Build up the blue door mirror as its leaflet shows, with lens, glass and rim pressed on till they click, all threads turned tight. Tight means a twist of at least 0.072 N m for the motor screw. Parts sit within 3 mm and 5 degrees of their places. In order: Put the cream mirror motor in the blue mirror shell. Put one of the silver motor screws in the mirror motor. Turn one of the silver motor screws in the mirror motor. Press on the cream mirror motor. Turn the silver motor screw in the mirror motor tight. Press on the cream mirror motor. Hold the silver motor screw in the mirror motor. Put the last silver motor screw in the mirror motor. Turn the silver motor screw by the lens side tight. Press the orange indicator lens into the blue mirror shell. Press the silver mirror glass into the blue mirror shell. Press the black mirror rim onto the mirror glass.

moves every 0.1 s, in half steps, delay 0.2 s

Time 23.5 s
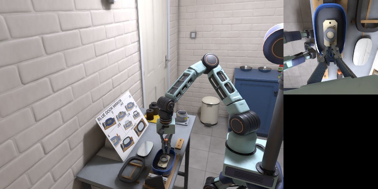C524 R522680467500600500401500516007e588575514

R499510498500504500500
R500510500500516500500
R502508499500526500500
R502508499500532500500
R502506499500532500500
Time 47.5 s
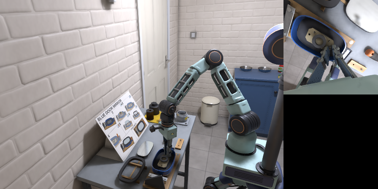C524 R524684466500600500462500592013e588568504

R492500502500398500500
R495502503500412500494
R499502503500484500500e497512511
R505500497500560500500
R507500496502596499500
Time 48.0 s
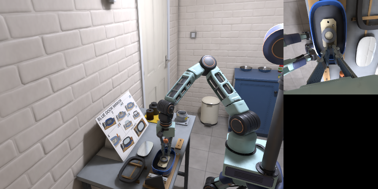C524 R522684467500600500401500515011e586579517

R506500494502602499500
R506500494500602500500
R505500492500602500500
R502500492500602500500
R500500493500590500505
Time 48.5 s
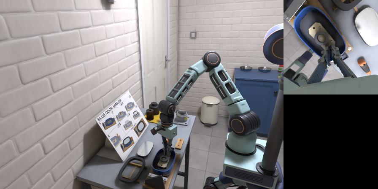C524 R524685466500600500442500581007e588570507

R499500498500516500500
R499500505500438500500
R497500511500404500500
R495500508500396500500
R494500506500396500500
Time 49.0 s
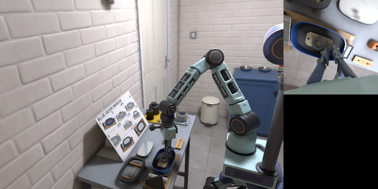C524 R524684465500600500472500596013e588566502

R494500506500398500500
R493500504500398500500
R492502502500412500494
R498502501500484500500
R505500497500560500500
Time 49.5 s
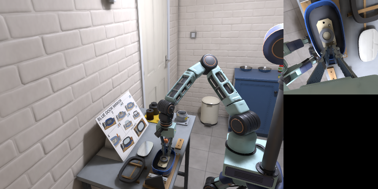C524 R523684467500600500405500530013e586577515

R507500496500596500500
R507500496500604500500e511460456
R506500494502604499500e507462454
R505500492502602499500
R502500492502602499500
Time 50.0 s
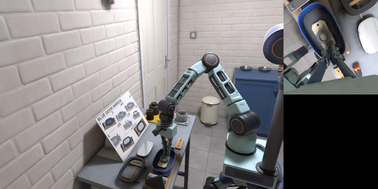C524 R524685467500600500427500568007e587572510

R500500493500594500500
R500500496501560502500
hold
R498500501500502500497
R498500501500500500505
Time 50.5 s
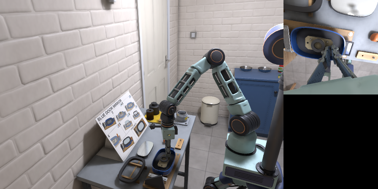C524 R524685465500600500499500600007e589564498

hold
hold
hold
hold
R498500504500458500510
R498500508500418500505
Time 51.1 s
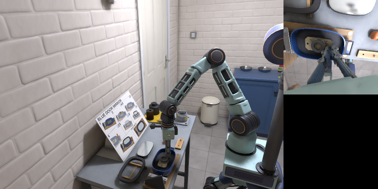C524 R524685465500600500503500600008e588564497

R498502508500404500500
R499502505500402500500
R496500505500404500500
R494500506500404500500
R493500504500404500500
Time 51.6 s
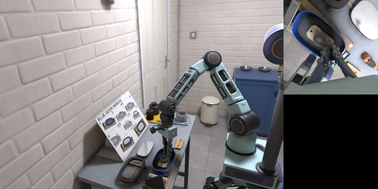C524 R524684466500600500439500580013e588570507

R495500503500416500494
R500502500500484500500
R503502498500556500500
R507500496500586500500
R507500496500590500500
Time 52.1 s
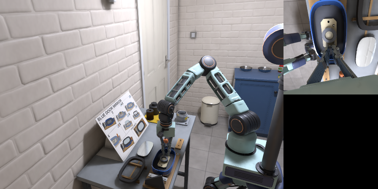C524 R523685467500600500403500526009e586578516

R506500494500592500497
R503500493501592497500
R503500493501590497500
R501500495500578500506e503478466
R500500500501514502500
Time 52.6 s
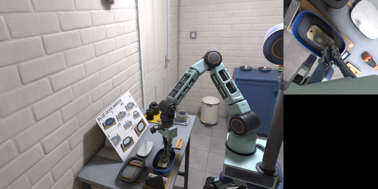C524 R524685466500600500448500585007e588568504

R498500504500444500500
R497500507500412500500
R495500508500408500500
R496500505500408500500
R493500504500408500500
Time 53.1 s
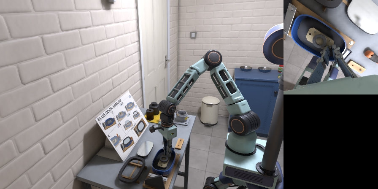C524 R524684466500600500451500587013e588569506

R493500504500408500500
R495502503500422500494
R500502500500488500500
R505500497500554500500
R507500496500586500500
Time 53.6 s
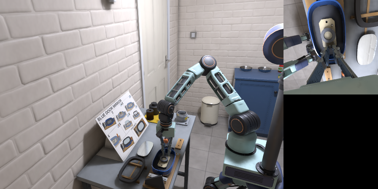C524 R522684467500600500402500522013e586579517

R505500497500592500500
R506500494500592500500
R504500495500592500497
R503500493500592500500
R501500495502580499505
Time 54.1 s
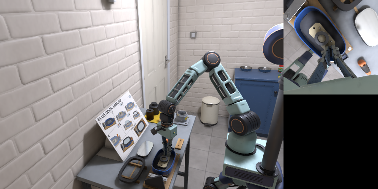C524 R524684466500600500440500580008e588570507

R500500500502514499500
R499500505500446500500
R498500508498416501500e496534551
R496500505500410500500
R496500505500410500500
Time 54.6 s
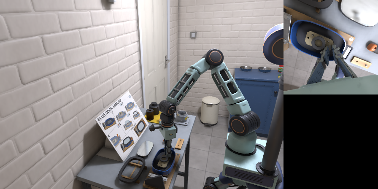C524 R524684466500600500468500595013e588567502

R495500503500410500500
R493500504500412500500
R494502501500426500494
R500502500500498500500
R505500497500574500500
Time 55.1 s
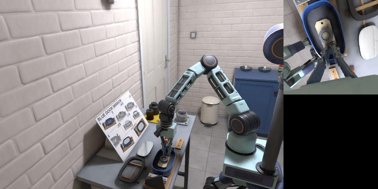C524 R523684467500600500407500538013e586577515

R509500495500608500500
R508500493500616500500
R505500492502616499497
R503500493502600499505
R502500499500516500500
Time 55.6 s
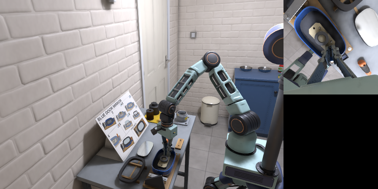C524 R524685466499600500442500582008e588570507

R499500505500430500500
R496500509500392500500
R492500507500386500500
R491500505500386500500
R493500504500400500494
